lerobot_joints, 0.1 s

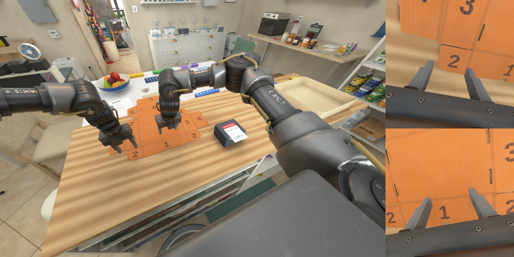R joints 97 17 -103 93 -71 -8 -16, 598 -105 60, 28 8 -96, 4 -100 -7, 71. L joints 109 10 -124 89 -55 20 -12, 562 99 60, -1 -9 -100, -4 -100 9, 60. Torso joints 690. Base. Head -24 46. Camera 124 -34 547, 63 -28 -72, -41 -91 0
{"right_j1.pos": 97.4, "right_j2.pos": 16.8, "right_j3.pos": -102.7, "right_j4.pos": 93.2, "right_j5.pos": -71.0, "right_j6.pos": -8.4, "right_j7.pos": -15.8, "right_grip.pos": 64, "left_j1.pos": 108.9, "left_j2.pos": 10.4, "left_j3.pos": -123.7, "left_j4.pos": 89.3, "left_j5.pos": -54.9, "left_j6.pos": 20.5, "left_j7.pos": -12.1, "left_grip.pos": 55, "t1.pos": 689.6, "forward.pos": 0.0, "left.pos": 0.0, "turn_left.pos": 0.0, "pan.pos": -24.1, "tilt.pos": 46.1}

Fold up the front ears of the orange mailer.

{"right_j1.pos": 100.0, "right_j2.pos": 24.5, "right_j3.pos": -106.0, "right_j4.pos": 96.5, "right_j5.pos": -70.1, "right_j6.pos": -0.1, "right_j7.pos": -17.9, "right_grip.pos": 60, "left_j1.pos": 108.8, "left_j2.pos": 10.1, "left_j3.pos": -123.7, "left_j4.pos": 88.7, "left_j5.pos": -54.8, "left_j6.pos": 20.4, "left_j7.pos": -12.3, "left_grip.pos": 55, "t1.pos": 689.7, "forward.pos": 0.1, "left.pos": 0.0, "turn_left.pos": 0.0, "pan.pos": -24.1, "tilt.pos": 46.1}
